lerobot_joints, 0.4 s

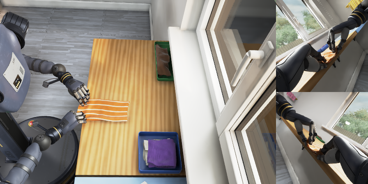R joints 12 57 -69 131 -65 -25 98, 354 -40 770, 49 53 -70, 48 50 72, 0, tips 15 37 126, 22 51 126, 4 53 127, -12 47 121, -27 49 110. L joints -31 16 -13 131 68 -29 -62, 354 42 771, 51 -52 -69, -48 49 -73, 2, tips 15 -36 126, 22 -53 126, 4 -53 127, -13 -48 123, -28 -49 109. Torso joints 592. Base. Camera 577 -668 1846, 4 59 -80, 100 0 5
{"right_j1.pos": 11.9, "right_j2.pos": 56.5, "right_j3.pos": -69.5, "right_j4.pos": 131.0, "right_j5.pos": -64.9, "right_j6.pos": -24.9, "right_j7.pos": 98.1, "right_grip.pos": 0, "right_thumb_x.pos": 15.2, "right_thumb_y.pos": 37.0, "right_thumb_z.pos": 126.1, "right_index_x.pos": 21.7, "right_index_y.pos": 51.2, "right_index_z.pos": 125.9, "right_middle_x.pos": 4.0, "right_middle_y.pos": 52.5, "right_middle_z.pos": 127.3, "right_ring_x.pos": -12.2, "right_ring_y.pos": 47.4, "right_ring_z.pos": 121.5, "right_little_x.pos": -27.1, "right_little_y.pos": 49.3, "right_little_z.pos": 109.6, "left_j1.pos": -30.7, "left_j2.pos": 15.7, "left_j3.pos": -13.2, "left_j4.pos": 131.1, "left_j5.pos": 68.5, "left_j6.pos": -28.8, "left_j7.pos": -62.1, "left_grip.pos": 2, "left_thumb_x.pos": 15.1, "left_thumb_y.pos": -35.7, "left_thumb_z.pos": 126.2, "left_index_x.pos": 22.1, "left_index_y.pos": -52.5, "left_index_z.pos": 126.3, "left_middle_x.pos": 3.5, "left_middle_y.pos": -52.6, "left_middle_z.pos": 127.1, "left_ring_x.pos": -13.2, "left_ring_y.pos": -48.4, "left_ring_z.pos": 122.6, "left_little_x.pos": -27.5, "left_little_y.pos": -49.1, "left_little_z.pos": 108.9, "t1.pos": 592.1, "forward.pos": 0.0, "left.pos": 0.0, "turn_left.pos": 0.0}

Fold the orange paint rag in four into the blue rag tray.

{"right_j1.pos": 12.0, "right_j2.pos": 56.5, "right_j3.pos": -69.5, "right_j4.pos": 130.9, "right_j5.pos": -64.7, "right_j6.pos": -24.9, "right_j7.pos": 98.0, "right_grip.pos": 0, "right_thumb_x.pos": 17.1, "right_thumb_y.pos": 62.1, "right_thumb_z.pos": 116.1, "right_index_x.pos": 19.6, "right_index_y.pos": 37.1, "right_index_z.pos": 119.9, "right_middle_x.pos": 4.0, "right_middle_y.pos": 44.5, "right_middle_z.pos": 122.2, "right_ring_x.pos": -12.2, "right_ring_y.pos": 47.2, "right_ring_z.pos": 121.4, "right_little_x.pos": -27.0, "right_little_y.pos": 49.2, "right_little_z.pos": 109.6, "left_j1.pos": -30.5, "left_j2.pos": 15.6, "left_j3.pos": -13.0, "left_j4.pos": 131.0, "left_j5.pos": 68.2, "left_j6.pos": -29.1, "left_j7.pos": -61.6, "left_grip.pos": 0, "left_thumb_x.pos": 17.1, "left_thumb_y.pos": -62.7, "left_thumb_z.pos": 116.1, "left_index_x.pos": 20.0, "left_index_y.pos": -39.0, "left_index_z.pos": 121.1, "left_middle_x.pos": 4.5, "left_middle_y.pos": -43.6, "left_middle_z.pos": 122.9, "left_ring_x.pos": -12.8, "left_ring_y.pos": -46.5, "left_ring_z.pos": 121.8, "left_little_x.pos": -27.5, "left_little_y.pos": -49.1, "left_little_z.pos": 108.7, "t1.pos": 591.8, "forward.pos": 0.0, "left.pos": 0.0, "turn_left.pos": 0.0}
